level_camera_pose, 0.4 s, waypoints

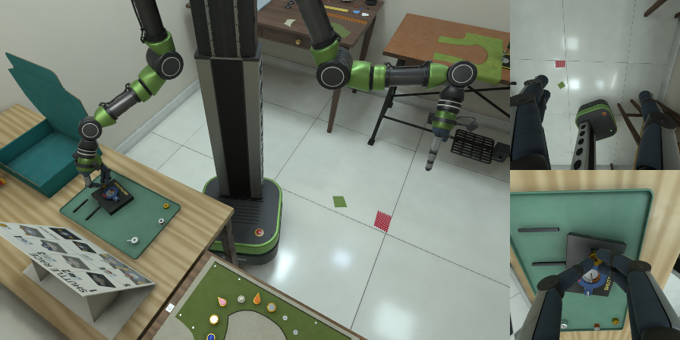R -615 957 773, 1 100 1, 44 -1 90, 3, tips 0 -10 144, 12 10 147, -12 11 146. L 549 756 716, 14 99 -9, -56 0 -83, 126, tips 0 75 145, 12 -74 147, -12 -74 147. Base. Camera 1022, -2 76 65, 100 3 0
R346739443501600501544499590003t500500500i500500500m500500500 L637689429514599491444500417126t500500500i500500500m500500500 B500500500

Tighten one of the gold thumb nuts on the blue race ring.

R346740443500600500566500575025t500486502i500509500m500509501
